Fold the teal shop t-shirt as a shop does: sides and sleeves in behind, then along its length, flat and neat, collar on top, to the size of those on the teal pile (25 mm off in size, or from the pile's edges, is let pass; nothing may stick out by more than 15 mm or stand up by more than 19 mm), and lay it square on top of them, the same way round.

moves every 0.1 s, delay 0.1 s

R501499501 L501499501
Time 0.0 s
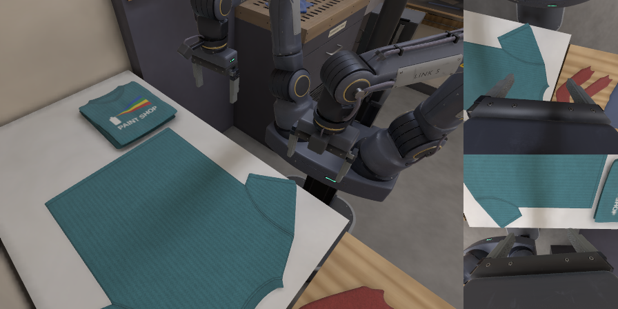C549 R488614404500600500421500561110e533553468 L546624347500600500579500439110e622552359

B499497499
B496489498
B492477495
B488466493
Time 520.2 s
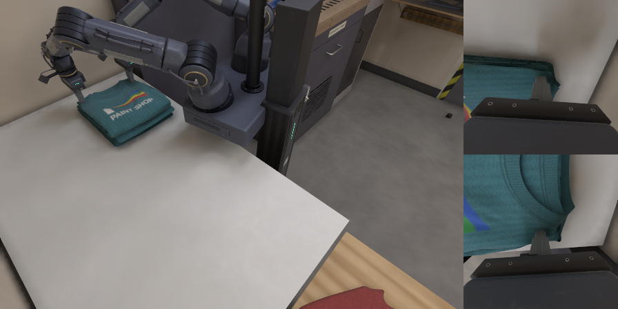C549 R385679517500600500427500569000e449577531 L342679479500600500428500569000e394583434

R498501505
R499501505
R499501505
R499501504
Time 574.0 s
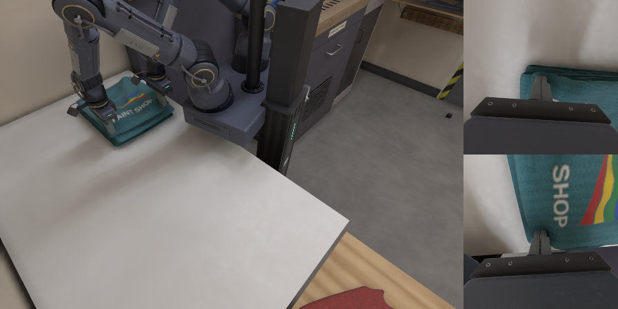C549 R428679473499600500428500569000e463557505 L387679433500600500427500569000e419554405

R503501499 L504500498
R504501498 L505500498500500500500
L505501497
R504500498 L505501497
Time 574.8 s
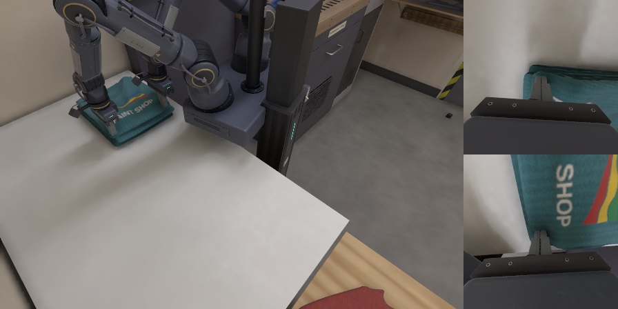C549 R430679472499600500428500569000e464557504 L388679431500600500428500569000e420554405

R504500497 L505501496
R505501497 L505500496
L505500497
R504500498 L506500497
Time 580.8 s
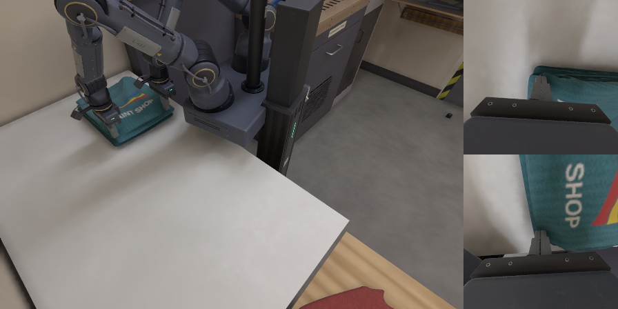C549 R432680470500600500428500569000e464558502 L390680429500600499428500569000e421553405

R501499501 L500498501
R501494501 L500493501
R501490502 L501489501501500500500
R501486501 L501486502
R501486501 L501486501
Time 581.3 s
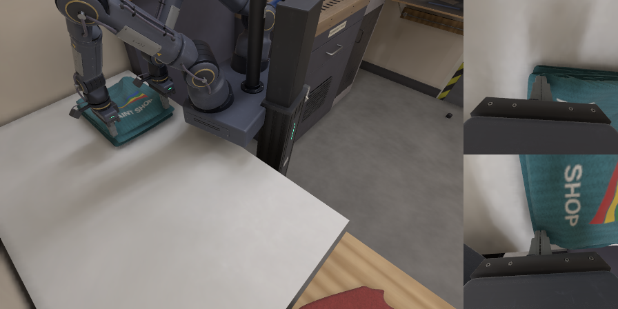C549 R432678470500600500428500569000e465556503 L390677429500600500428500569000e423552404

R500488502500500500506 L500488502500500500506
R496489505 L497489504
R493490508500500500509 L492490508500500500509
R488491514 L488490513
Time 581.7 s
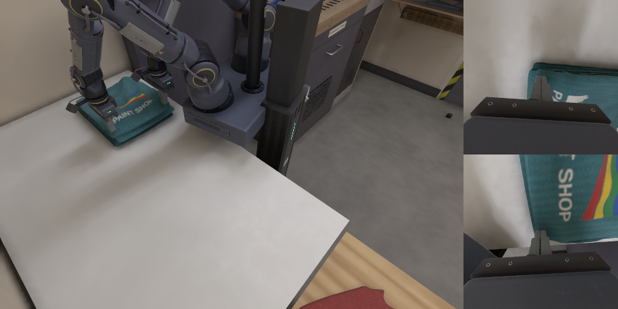C549 R431673471500600500428500569000e467553505 L389672430500600500428500569000e426549404

R483491519499500500506 L484491517499500499515
R479492523 L480492521
R477494525499500500506 L477493524499500500506
R476496526 L475495525
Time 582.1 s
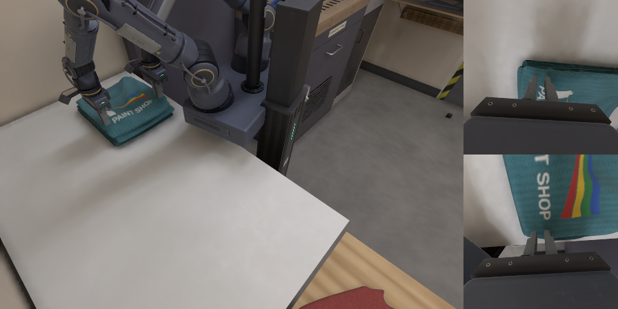C549 R424669478501600499428501569015e466553513 L382669437501600500428501569015e422551407

R475497526500500499507 L475497525500500500506
R474499527 L475499525500500499500
R473500529499500499507 L473500526499500499506
R471501530 L471500529
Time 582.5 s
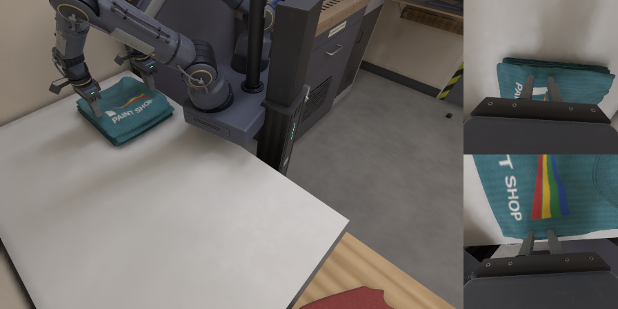C549 R412668490502600498428502569028e462557521 L371668448502600499428502569027e414556412

R469502532499500500507 L469501531499500500506
R468503533 L468502532499500500500
R469503531499500499505 L469503530499500499504
R471503529 L471503528
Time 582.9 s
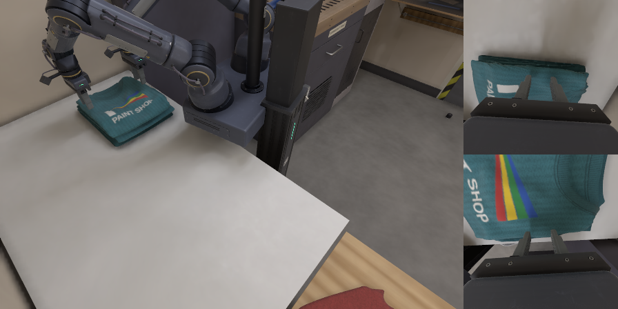C549 R399669504503600497428504569042e456564529 L357669461503600497428504569039e405565421

R473504527499500499500 L473503527499500499500
R478504523 L478503523
R483504518 L483503518499500500500
R487504514499500500500 L487504514
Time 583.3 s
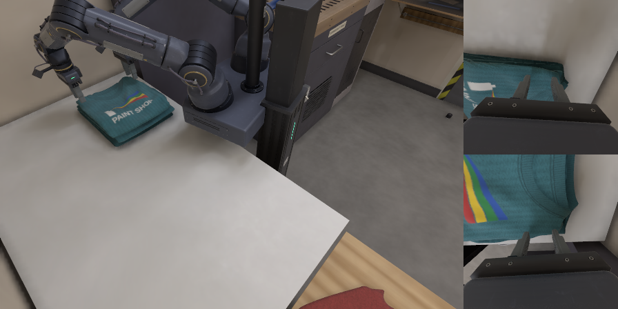C549 R387671515505600495428507569047e451574534 L346670472505600496428507569043e397575432

R490505510499500499503 L490505510499500500503
R493506508 L493505508
R495506506 L495505506499500500500
R497505504500500500500 L497505504
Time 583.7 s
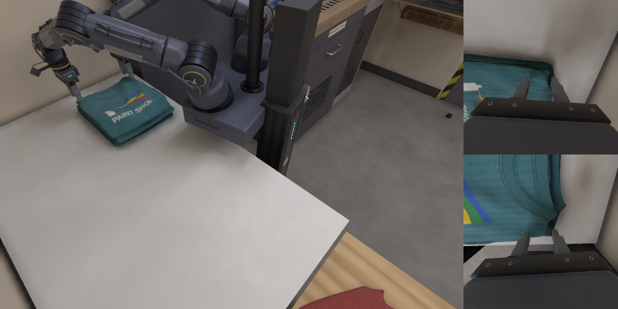C549 R382673520506600494428509569047e449581536 L340673477506600495428508569043e395581438

R500506502 L499506502500500500500
R501506501 L500506501
R501505500 L501505500
R501504500 L502504500
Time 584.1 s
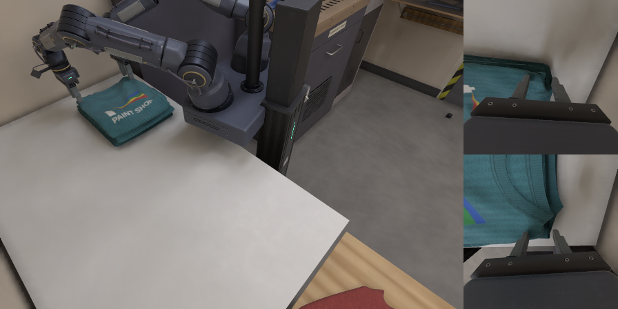C549 R381676521507600494428509569050e448584536 L339676478506600494428508569046e394584440

R502504500 L502504500
hold
hold
R501499500
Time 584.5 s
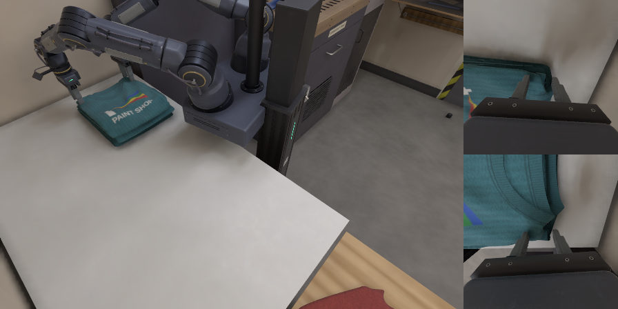C549 R381678521507600494428509569050e447585536 L339677478506600494428508569046e393585440

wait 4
L501499500
R501501501 L501501500
R501504501 L501504500
R502505500 L502506500
R502503500 L502504500
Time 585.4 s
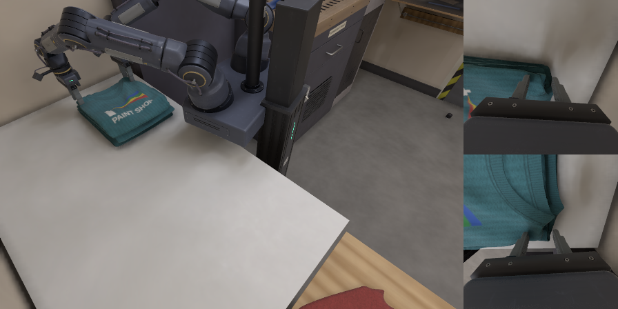C549 R381679521507600494428509569050e447585536 L339678478506600494428508569046e393586440

R502502500
L501500500
L501501500
hold
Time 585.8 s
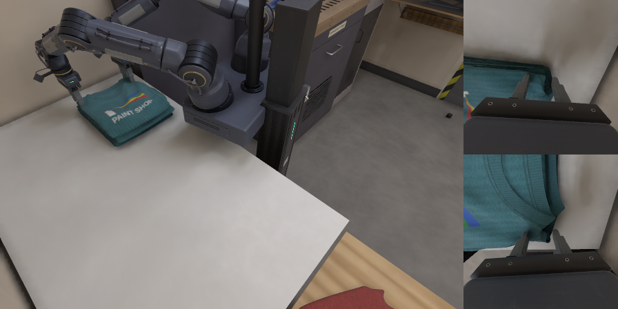C549 R381680521506600494428509569049e447586536 L339679478506600494428508569046e393586440

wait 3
R502501500
hold
hold
L502500500500500500500
R501501500499500499500 L502501500498500499500
R501502500498500498500 L501501500497500497500
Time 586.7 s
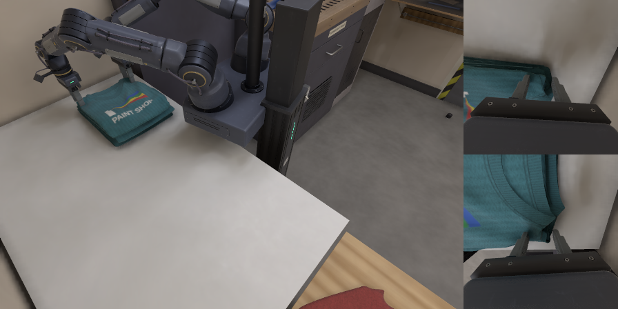C549 R381680521507600494428509569049e447586536 L339680478506600494428509569046e393587440

R502502500497500498500 L501501501496500496500
R502502500497500498496 L502502500496500496496
R502502500498500498500 L502501499497500497500
R503501499499500498500 L503500499498500498500
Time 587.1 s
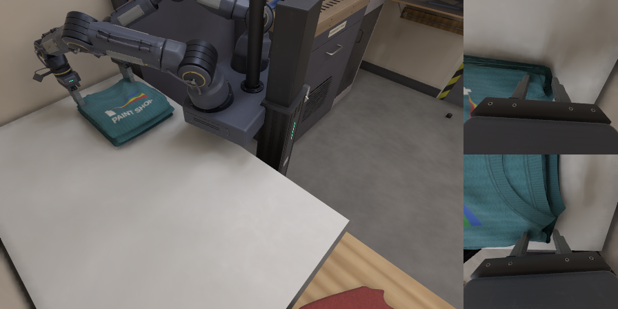C549 R381680521510599490428514568050e446589537 L339680478512599489428516568046e392590445

R504501498499500499500 L503500499499500499496
R504501498499500499496 L503501499499500499500
R504501498499500499500 L503500499499500499496
R503501498498500499496 L503500499498500499500
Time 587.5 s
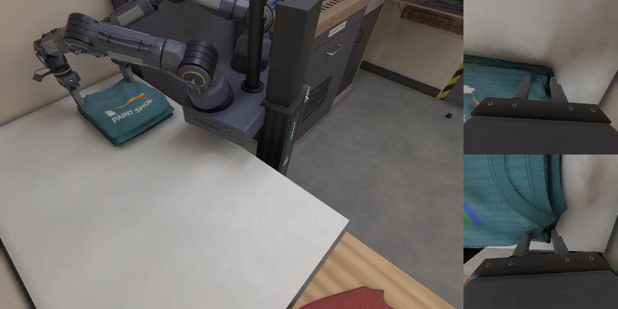C549 R382680521512599489428516568042e446590537 L340680478514598487429520568038e392592446

R504501498498500498500 L503501498498500498496
R504501498498500498496 L503501498498500498500
R504501498498500498500 L504501498498500498496
R504501498498500498496 L504501498497500498500
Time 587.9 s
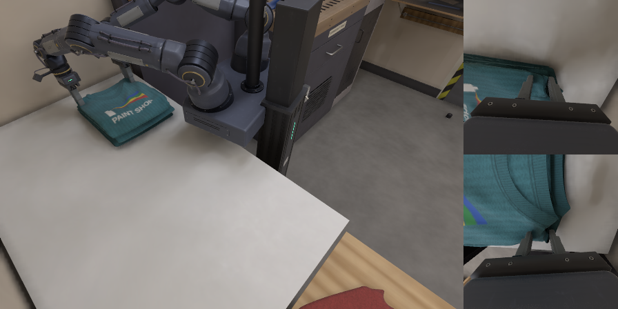C549 R382680520514598486429520567035e446591537 L340680477517597484430523567031e392593447

R504501498498500497500 L503500498497500497496
R504501498497500497496 L504501498497500496500
R504502498497500497500 L504501498496500496496
R504501498497500497496 L504501498496500496500
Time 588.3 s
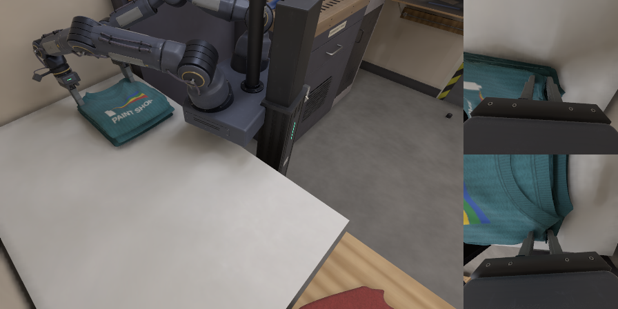C549 R383680519518597483430525567027e445593537 L341680477521596481431529566024e392596450

R504501498496500496500 L504500499497500497496
R504501498495500495496 L504501499497500498500
R504502498496500496500 L503501499498500498496
R503502498497500497496
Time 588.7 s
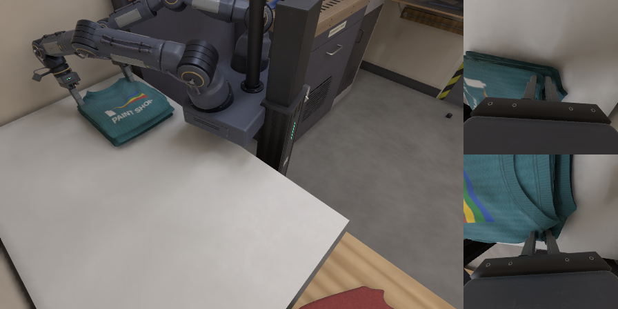C549 R384680519523595478431532565020e444598537 L342680476525594476432535564017e392599453

L502501500500500500496
R503501499499500499496
L502501500500500500497
R502501499500500500496
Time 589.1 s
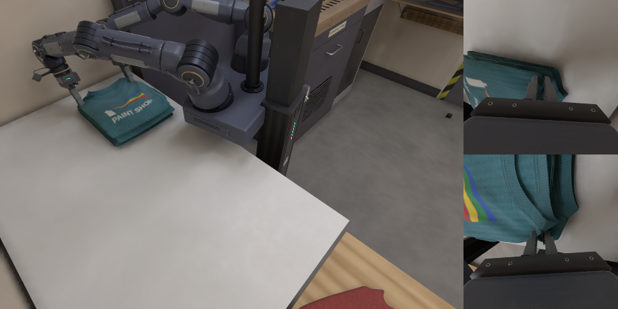C549 R384680518526593475432536564015e444601537 L342680476526593475432536564013e392600454

L502501500500500501497
R502502499500500500497
L502502499
R502502499500500500497 L502502499500500500500
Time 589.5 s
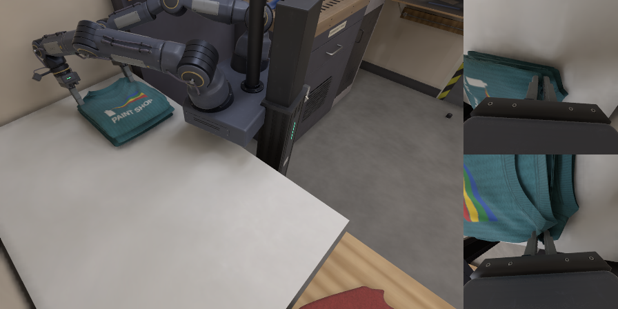C549 R384680518526593475432536564013e444601537 L342680476526593475432536564011e392600454

L502501500500500500497
R502501500500500500497
hold
R502502499500500500497
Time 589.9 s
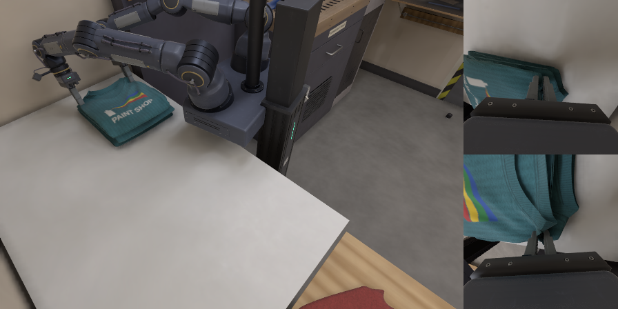C549 R384680518526593475432536564011e444602536 L342680476526593475432536564009e392600454

hold
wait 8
R503499499499500500500 L502499500500500500500
R503496499 L502497499499500499500
R503494499498500499500 L503494499
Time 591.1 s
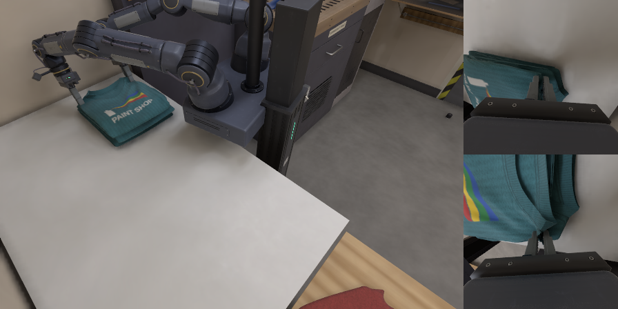C549 R384679518526593475432536564010e444601537 L342679476527593475432536564008e392600454

R503491498498500498497 L503492498499500499497
R504488498 L503488498499500498500
R504485498499500499500 L504485498498500498500
R504483499498500499500 L505482498
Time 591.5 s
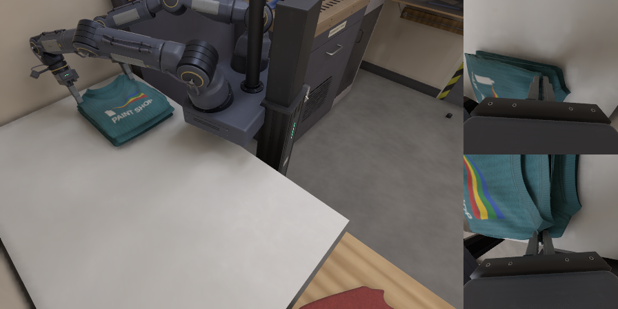C549 R385675517528592473433539563008e444600537 L343676475529592473434539563005e392599454

R505481499498500498500 L504481498499500499500
R505479498 L504479498499500499500
R505479498499500499500 L505479498499500499500
R505480498 L505479498499500499506
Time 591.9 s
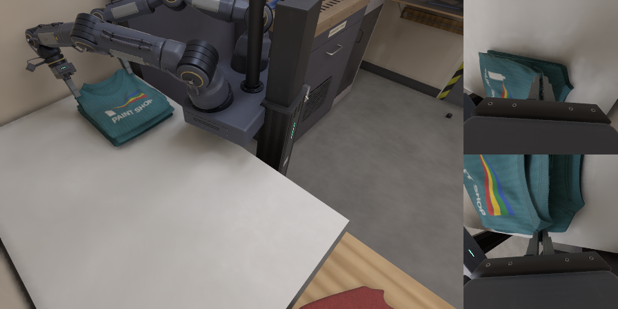C549 R386668517530591471434542563007e445596537 L344668474530591472434541563005e393595454

R505481498 L505480498500500500500
R505481498 L504481498
R505482499500500501500 L504482498
R504484499501500501500 L504484498
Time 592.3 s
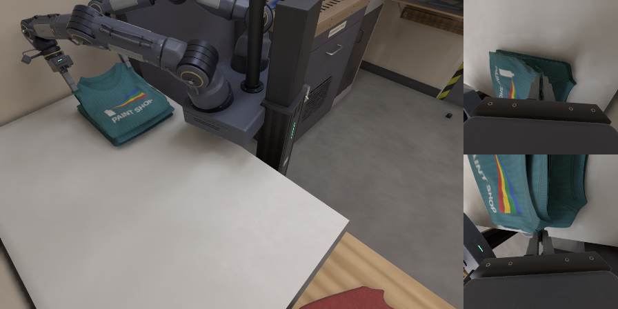C549 R387660516530591471434542562007e446590538 L345660473530591472434542563006e394589452

R503487499 L504487499501500501500
R503493499 L503492499
R502497500
hold
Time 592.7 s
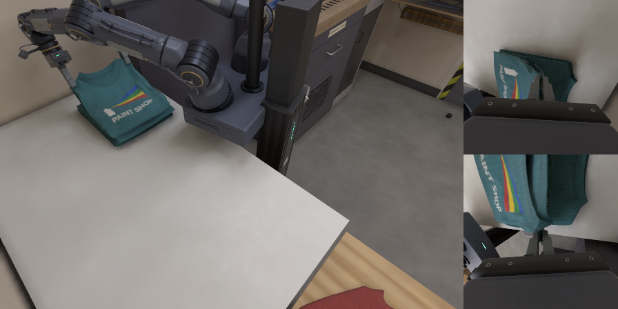C549 R388656515530591472434541563007e447586538 L346655473530591473434540563006e395584450

hold
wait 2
R503499501
hold
hold
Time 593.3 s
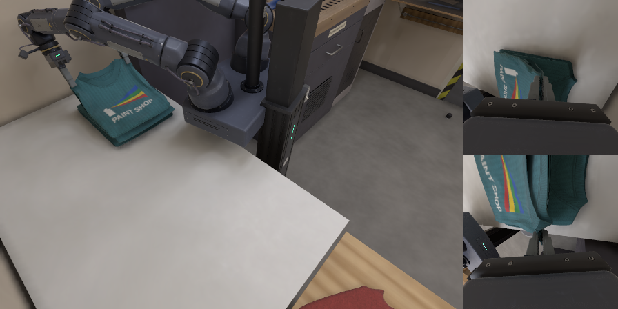C549 R388656515530591472434541563007e447586538 L345656473530591473434541563006e395584450

R502499500
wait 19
R502495500500500501500 L502494500
R503490500 L503489499
R503485499 L503486499
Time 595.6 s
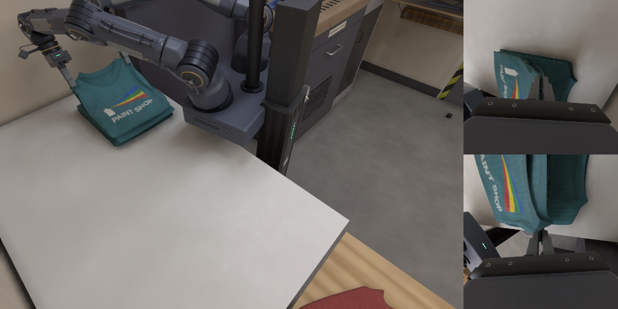C549 R388655515529591472434541563007e448585539 L345655473530591472434541563006e395584450

R503484499 L503485499500500501500
R503484499501500501500 L504483499
R504482499 L504481498500500501500
R504481499501500501500 L504481498501500501500
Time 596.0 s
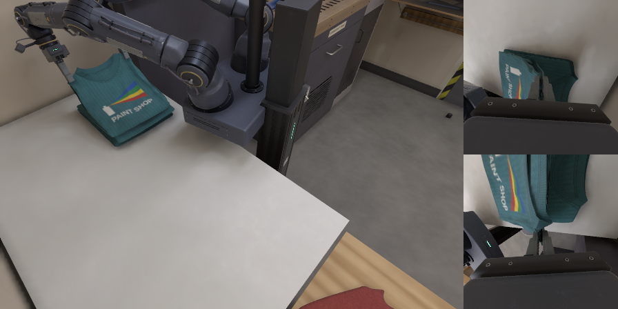C549 R388649515528592472433540563007e449581538 L346649472529592472434540563006e396580449

R504480499501500501500 L504480497501500501500
R504478499501500501500 L505478497501500501500
R505477498501500501500 L505477497501500502500
R505477497502500502500 L505476497502500502500
